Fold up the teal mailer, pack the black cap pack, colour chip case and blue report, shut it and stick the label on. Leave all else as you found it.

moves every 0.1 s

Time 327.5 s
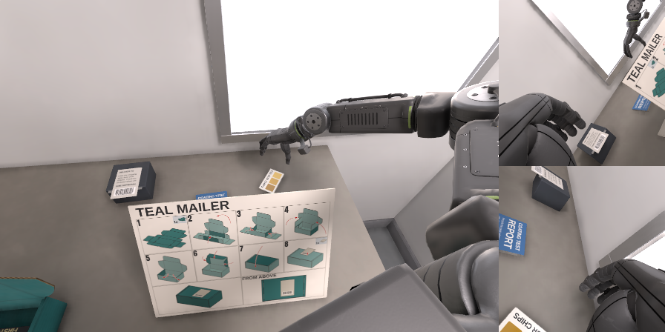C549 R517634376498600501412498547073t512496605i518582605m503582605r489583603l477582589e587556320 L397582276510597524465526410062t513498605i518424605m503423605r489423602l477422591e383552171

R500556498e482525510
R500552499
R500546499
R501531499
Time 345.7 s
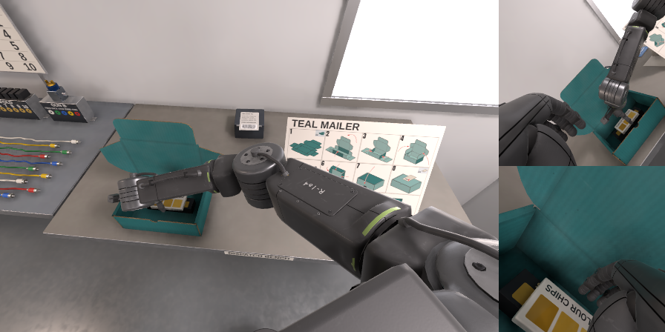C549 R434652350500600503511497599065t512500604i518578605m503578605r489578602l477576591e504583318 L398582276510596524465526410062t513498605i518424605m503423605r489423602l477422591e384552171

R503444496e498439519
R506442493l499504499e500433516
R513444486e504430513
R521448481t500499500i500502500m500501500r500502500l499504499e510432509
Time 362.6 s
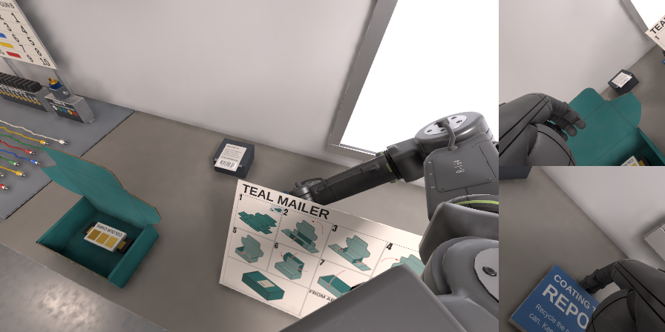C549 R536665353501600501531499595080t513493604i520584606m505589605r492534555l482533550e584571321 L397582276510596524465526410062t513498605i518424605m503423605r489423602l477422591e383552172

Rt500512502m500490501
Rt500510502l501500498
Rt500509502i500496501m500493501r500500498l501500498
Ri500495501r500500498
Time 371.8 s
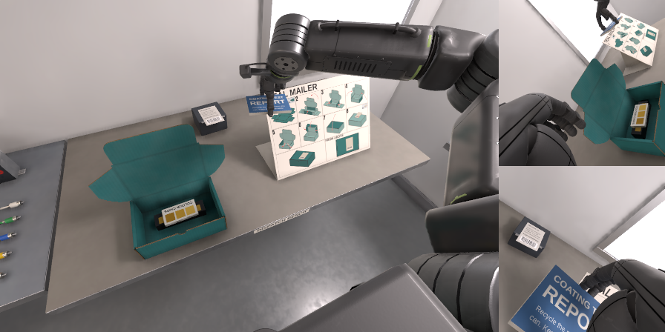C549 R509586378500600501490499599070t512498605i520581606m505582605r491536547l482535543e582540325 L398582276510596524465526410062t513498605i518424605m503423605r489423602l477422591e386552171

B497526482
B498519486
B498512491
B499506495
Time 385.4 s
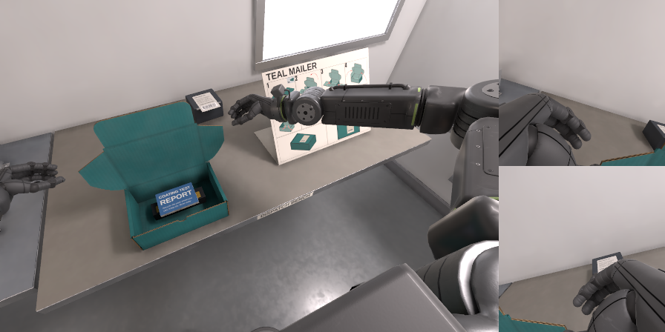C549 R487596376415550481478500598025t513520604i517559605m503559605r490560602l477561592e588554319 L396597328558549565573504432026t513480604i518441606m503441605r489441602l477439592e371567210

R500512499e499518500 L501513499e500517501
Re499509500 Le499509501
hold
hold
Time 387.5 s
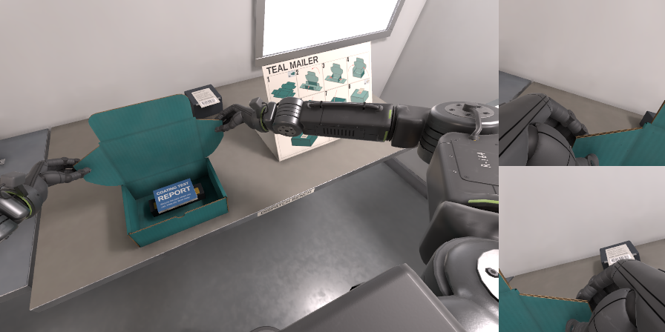C549 R476602373415550482478500598009t513531603i517552605m503554605r490554602l477556592e583566322 L404602336558550564573503432010t513470603i518449605m503447605r489446602l477444592e372575221

Rt501511496i500494498m500497499 Lt500493498i500504499m500503499
Rt502521491i500489496m500494498 Lt500504502i500499501m500501501l500501500
Rt502518493r500497500l500497500 Lt500496499i500502500m500501500r500503500l500503500
Rt503519490i499489496m500494498r500495498l500496500 Lt501487495i499507498m500504499
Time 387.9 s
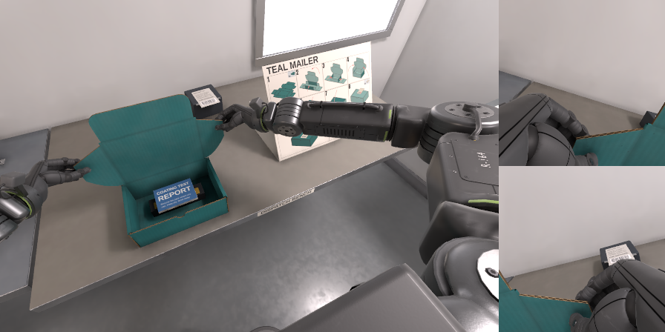C549 R476602373415550481478500598000t513538601i518548604m503550604r490552602l476553592e583566322 L404602336558550564573503432006t513468603i518451605m503449605r489449602l477447592e372575221

Rt504522487i499486494m500493497r501494498 Lt503474487i499514494m501508497
Rt504523486i499485493r501493498 Lt504475487i499514494m501508497r500505500l500504500
Ri499484493m501493497r501495498l501498500 Lt503480489r501506497
Rt504523486m501492497r500495498 Lt503478487i500515493m500507496r501508497
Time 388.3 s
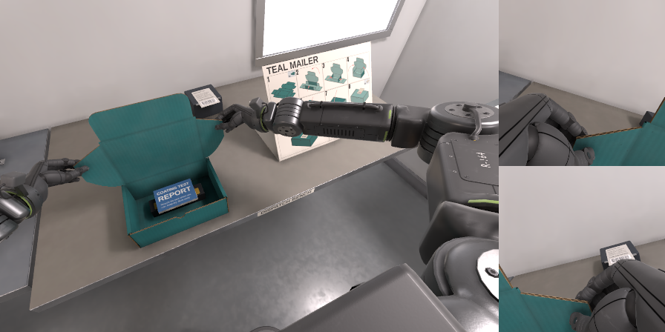C549 R476602373415550482478500598000t513539601i517548604m503549604r490550602l477549592e582566322 L404602336558550564573503432000t513462602i516453604m504452604r489451603l476452592e372575221

R501499499r500495498l500498500 L500500498500499500500t504477486i500516492m500507496r501508497
Rt504524486i502483493 Lt504475485i499517492m500509496r501506498l500502500
R501500497500501500500 L501499498
R501501492501507500500 L504499496501494501500
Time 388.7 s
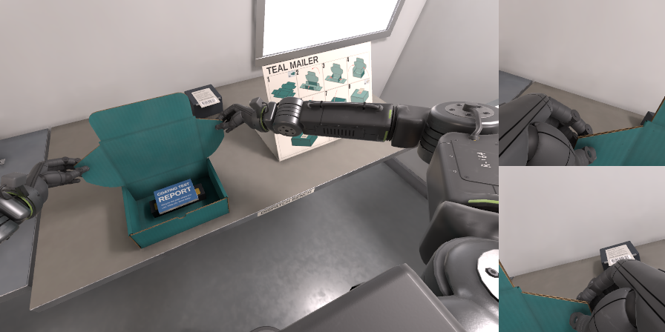C549 R476602373415550482479499598000t514538601i518547605m503549604r489550602l476547592e583566322 L404602336557550565574503433000t515463602i522454604m504453604r490453603l476454592e373576221

R502500488502514500500 L508499493502487501500
R503500486503520501500 L512500490504482502500
R503500486504522502500 L515500489505481502500
R501500484504522503500e497532489 L518500490506482502500e510523510
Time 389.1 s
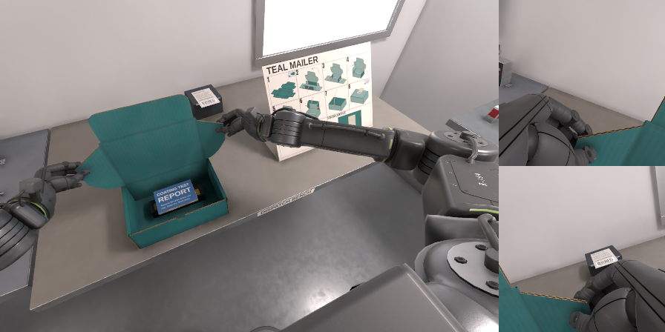C549 R477602370414550497494497600000t514539601i519547605m504549604r489550602l476547592e585579317 L406602334546549574583506444000t515463602i522454604m504453604r490453603l477454592e374582220

R499500482504521503500 L519500492506483501500
R497500479505520503500 L515499494504488501500i495517491
R494500478505518504500i497482491m500491496l500499500
R494499483504513503500 L505499499
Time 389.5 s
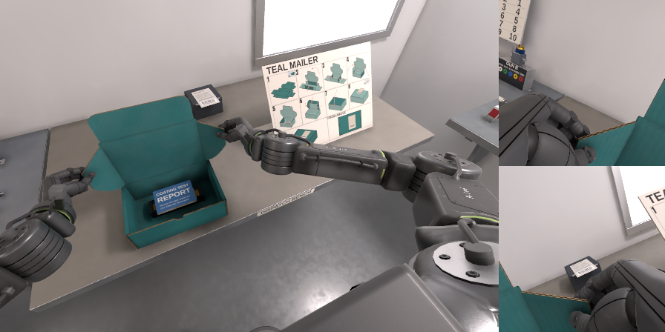C549 R477602364415547524522491597000t514539601i519548605m503549605r489550602l476547592e582588314 L410602332530546584592510461000t514463602i518453605m504454604r490455602l477454592e377587223

hold
hold
hold
Lm500506497r500501500
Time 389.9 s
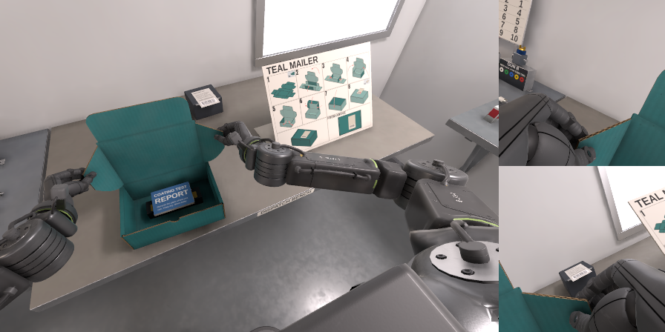C549 R476602363416545530528490595000t514539601i518548605m503549604r489549602l476546592e580591314 L410602332530545584592510462000t514463602i517452605m504454604r490456601l477454592e377588223

hold
R498500497t502521489i498483492m501493497r501497499 L503500500501500500500t502477487i500516493m500505498
R496500492501503501500t501516492i498486494m501494498 L507501498502497500500t501481490i500514494m500504499
R493501487503507502500t501513494i498487495m501495498r500498500 L513502497503493501500t500484492i499512495m500503499r499500500
R491501484503509503500t500511495i497488495m500496498r500499500 L518502496504491501500t499486493i497512495m500502499r499499500
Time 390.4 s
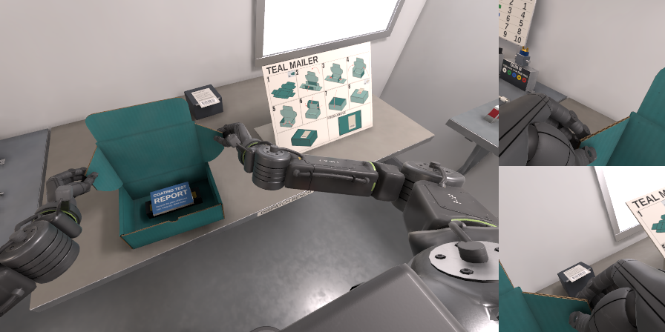C549 R476602361417544534532489594000t514539602i517548605m503549605r490549602l476546592e579593314 L412602331527544586593511465000t515463602i519452605m503454604r490456601l477454592e378590224

R490502483504509503500t501509496i499489495 L519502496504491501500t499488495i498511496m500501500r500501500e517526514
R489503484503509503500t500508497i499488495r500499500 L519503497504491501500t499489495i499510496e520528513
R489504483503509503500i500489495m501497499r500498499 L518504498504492501500t498489495r500501500e522529512
R489504484503508503500t500507497i500489496m501498500e477526490 L519505498504493501500i500510497m500501500e526532509
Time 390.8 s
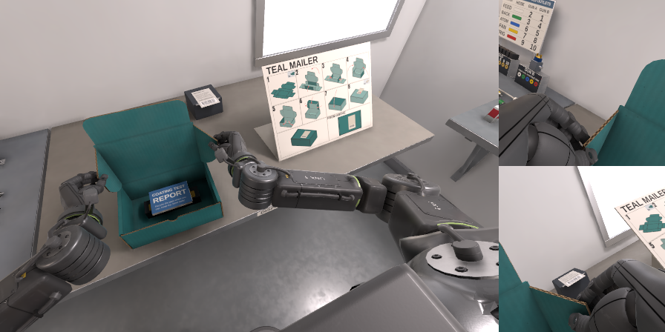C549 R474603357419540543541486590000t514538602i517549605m503548604r490548602l476546592e572600312 L416603331517541590596514475000t515465603i517450605m503453604r490457601l477454592e384599229

R489505485503506503500i500490496m500499500e478526487 L519505498504494500500t498490496e529534505
R490505485502504502500t499509496i500491496m500501500e481524486 L519506498502496500500i500510497m500501500r500501500e528530502
R491505486i500491497e485518488 L517506498501498500500e523523501
R493504490t498509496m500499499r500501500 L512505499t497490496
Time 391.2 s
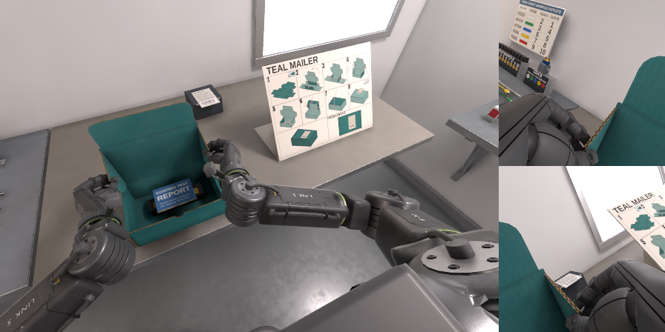C549 R471605352422537551549485586001t515535603i517551605m504548604r490547601l476546592e566608308 L422604330509537592598515484003t514466603i517448606m503452605r490457602l477454592e393609230

R494502494
R496501498500499500500 L504503502t497490496m501503498
hold
hold
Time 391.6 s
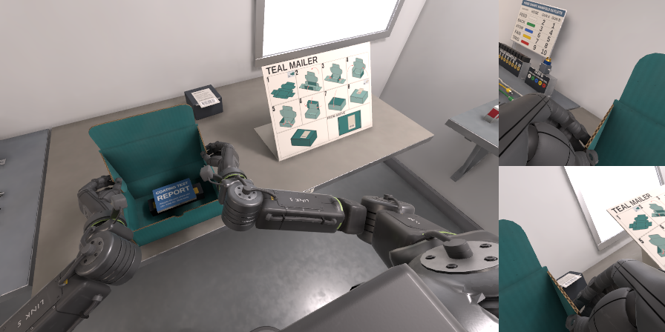C549 R470605352423536552550485585002t515535603i517552606m503548604r490548601l476546592e565610307 L423605330509537593598515485004t514466604i516447606m504451605r490458601l477454592e395610230

hold
R499506494e501507492 L505507497e506507494
R501511489t497509496m500499500e503513483 L508511492e511513486
R503515485e504517476 L509515489e516517481
R503516485e504517474 L510517488t496490496m500503499e517517480
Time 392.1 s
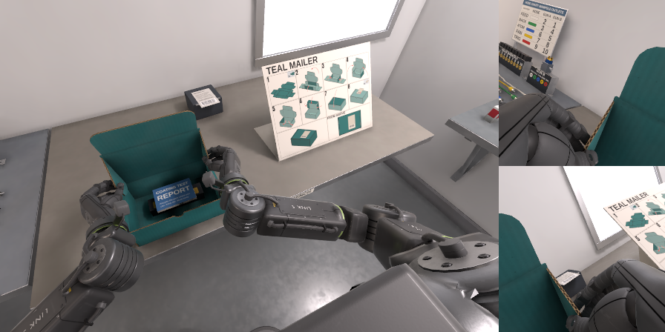C549 R471607349423536552550485585003t514535603i517552606m503549604r490548601l476546592e566613303 L424607327509537593598515485005t514466604i517447606m504451605r490458601l477454592e398614227

R503517487e504517473 L509518489e518517479
R503518488e503516472 L508519490e519516479
R502519489e503515472 L508519491e520515479
R502520490e503513473 L507520492e520514479
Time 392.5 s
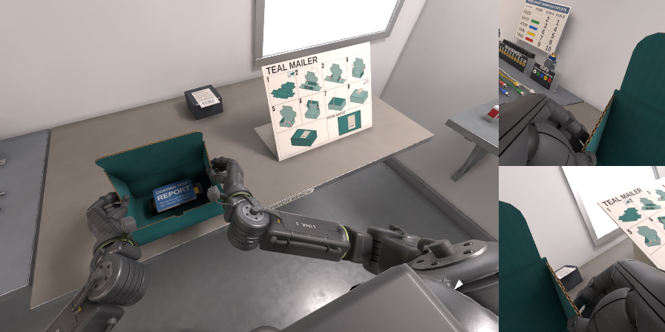C549 R473613345422536552550485585003t513535603i517553606m503548604r490548601l476546592e567619293 L426613323509537593598515485005t512466604i517446606m504451605r490458601l477454592e404619219

R503520491e504509478 L506520492e520512479
R504519492t499509497 L504519492e519510479
R503513495t499508497 L501514494e512506484
R502506498t500506498i500490497 L499508496t502490496i500514495m500501500e504502490
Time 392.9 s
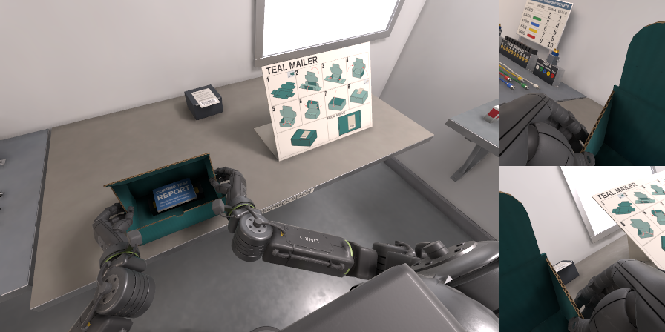C549 R474619343422536552550485585003t511534603i518553606m503549605r490548601l476546592e569621287 L427619321509537593598515484004t510466603i517447606m504451605r490458601l477454592e410623212

R501502500t501502499i500497499m500499500
R501500500t501500500i500501500m500501500 L500502499
R502499500t501499500i499502500r500502500l500502500
R502498501t501501500i500501500r500501500l500501500
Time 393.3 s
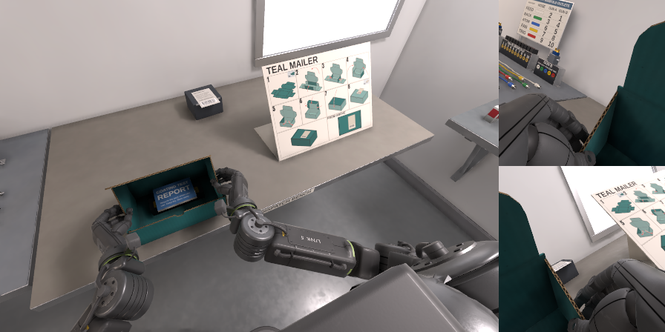C549 R475619343422536551549485586005t511533603i518554606m503549605r490548601l476546592e570621287 L426619320509537593598515484003t512465603i517448606m504451605r490458601l477454592e411623211

R503498501t501500500m500501500r500502500l500502500 Li500514495m500502499
R505499500t500497500i500503500m500504500r500504500l500504500
R509499489t500496500i500504500r500503500
R513499479m500502500e511504477
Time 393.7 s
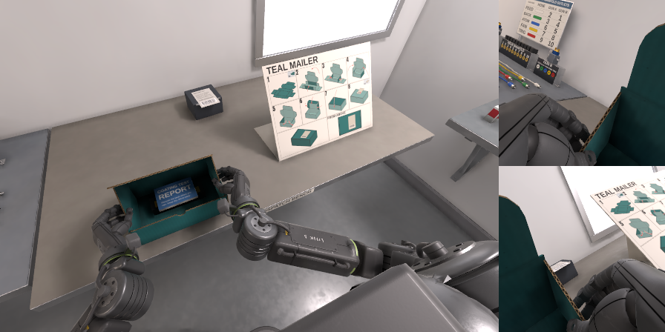C549 R476619343422537551549485586009t512532603i518556606m503552605r490551601l476549592e572620286 L427619320510537592598515484003t512465603i518448606m504451605r490458601l477454592e411623211

R519498474t500496500i500499499m500501500r500501501l500506500
R525496478t501495501r500502501
R533493492i500497499
R538490505501499499500t501495501i500499500m500502500r500503500l501503500
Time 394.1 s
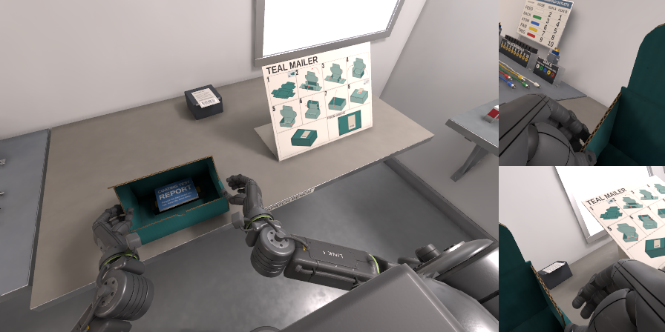C549 R485618335422537551549485586015t512526604i517556605m503554605r490554602l476556592e580619279 L427620320510537592597515484003t512465603i518448606m504452605r490458601l477454592e411623211

R529486511503494495500 L501500499
R515483510505489491500t500496500i500502500m500503500r500503500l500503500 Lt501491497
R503481507506485488500l500502500
R498480506507484486500t500497500i500502500m500503500r500503500l500503500e519467529
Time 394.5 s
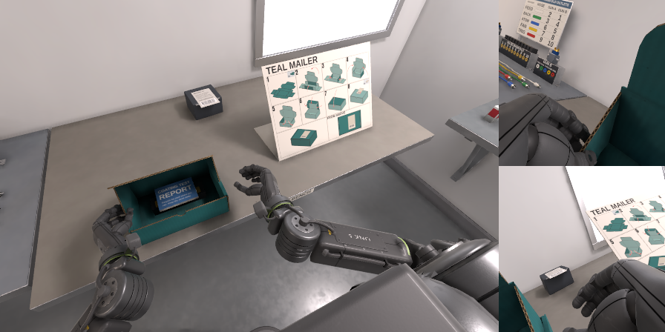C549 R492613338420542544538477590021t513522604i518557605m503556605r490557602l477559592e591608284 L427620320510537592597515484003t513466603i519449606m504452605r490458601l477454592e410623211

R498480505507483486500
R498480505507483486500t500497500i500502500m500503500r500503500l500503500
R499480505507483486500i500502500
R498480504507483486500t500497500i500503500m500503500r500503500l500503500
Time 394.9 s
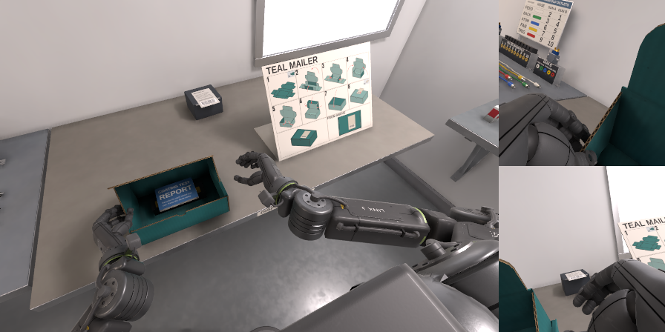C549 R491607340421552532514465593027t513520604i518559605m503559605r490560602l477562592e597596294 L427620320510537592597515484003t513466603i518449606m504452605r490458601l477454592e410623211

R498480504507483486500r500502500
R498481505507483486500t500497500i500503500m500503500r500502500l500503500 Lt501490496i498514495m499500500
R498480505507483486500
R498480505507483486500t500497500i500503500m500502500r500502500l500502500 Lt502491496i499513495m500503498
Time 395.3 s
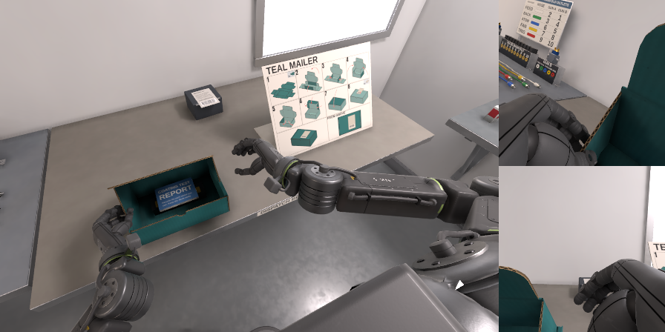C549 R490601342426564521488458590033t512517604i518562605m503562605r490562602l477565592e600584300 L427620320510537592597515484002t513466603i517449606m503452605r490458601l477454592e410623211

R498480504507483486500r500502500
R497480504507483486500t500497500i500502500m500502500r500503500l500502500
R497480504507483486500l500502500 Lt500490496m500501500
R497480505507483486500t500497500i500503500m500503500r500503500l500503500
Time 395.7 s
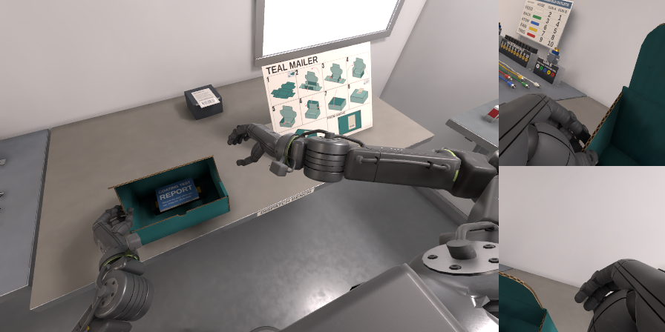C549 R490595343433573513466455582037t512514604i518564605m503564605r490565602l477566592e601574304 L427620320510537592597515484002t514466603i518450605m503454604r490458601l477454592e410623211

R496480504507483486500i500502500
R495480504507483486500t500498500i500503500m500503500r500503500l500503500
R492480503507483486500t500498500
R489481502507483486500t500498500i500502500m500502500r500502500l500502500
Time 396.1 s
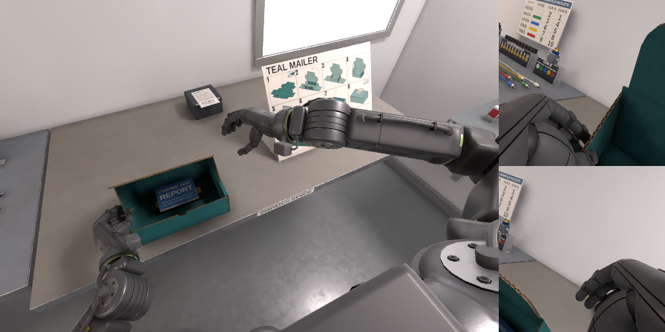C549 R488588345446584506440457567043t512512604i518567605m503568605r490568602l477570592e599568309 L427620320510537592597515484002t514466603i518450605m503454604r490458601l477454592e410623211

R485481500507483486500t500498500i500502500m500502500r500502500l500502500
R479480498507483486500t500498500i500502500r500502500
R464482494506486488500
R450485490504489491500
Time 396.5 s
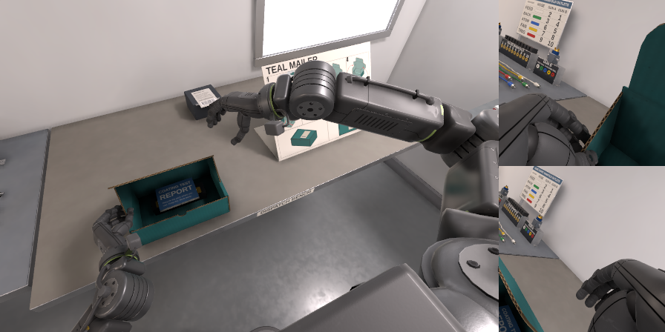C549 R481582345460592504422464550047t512510604i518569605m503569605r490570602l476572592e589567318 L427620320510537592597515484002t514466603i518450605m503454604r490458601l477454592e410623211

R439490486503494495500e439506536
R436494484e435503531 Lm500500501
R438498482e437505524
R442502482
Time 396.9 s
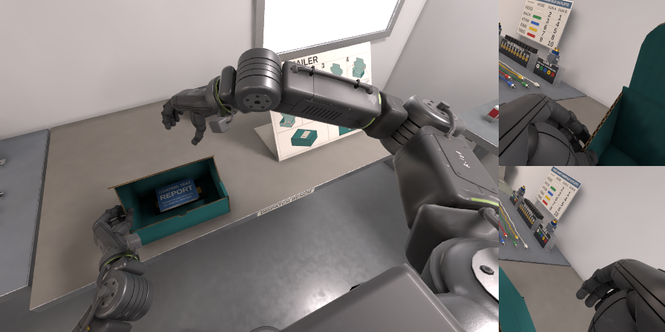C549 R460579340465593504417467545047t512509604i518569605m503569605r490570602l477572592e567568329 L427620320510537592597515484002t514466603i518450605m503454605r490458601l477454592e411623210

R450508481
R459512482
R474510486
R488505493
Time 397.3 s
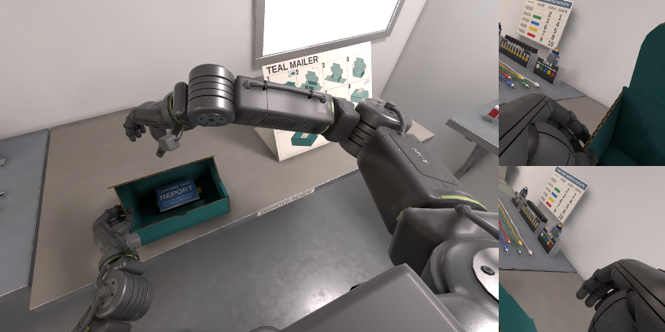C549 R446582335465593504417467545047t512509604i518570605m503569605r490570602l477572592e552572332 L427619320510537592597515484002t514466603i518450605m503453605r490458601l477454592e411623210

hold
hold
hold
R504501496 L500499499t500492497i499509497
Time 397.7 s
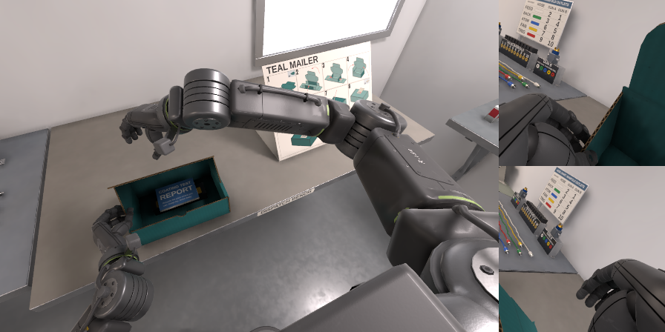C549 R444583334464593504418466545047t512509604i518570605m503569605r490570602l477572592e551572332 L427619320510537592597515483002t514466603i518450605m503453605r490458601l477454592e411623210

R507503494500501500500 Lt500497499i500503499
R509504493 L499498499t500501500i500499500m500499500r500499500l500499500
R510504493500502500500 L499498499
L498497499t500501500i500499500m500498500r500498500l500498500
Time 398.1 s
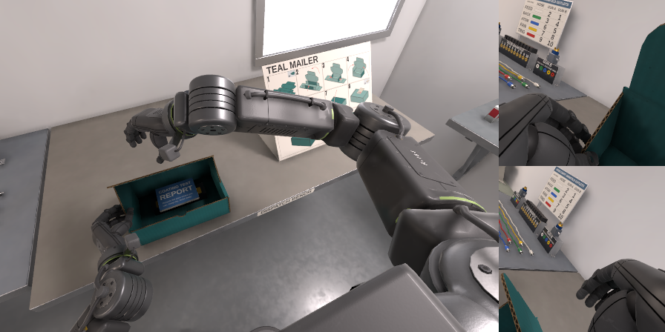C549 R447584333464593505418466546047t512509604i518570605m503569605r490570602l477572592e553573331 L427619320510537592597515483005t514468604i518449605m503453605r490457601l477454592e410623210

Lt500499500i500501500m500499500r500499500l500499500
L498498498t500502500i500497500m500497500r500497500l500497500
L498499496t500504500m500496500r500496500l500496500
L503499487
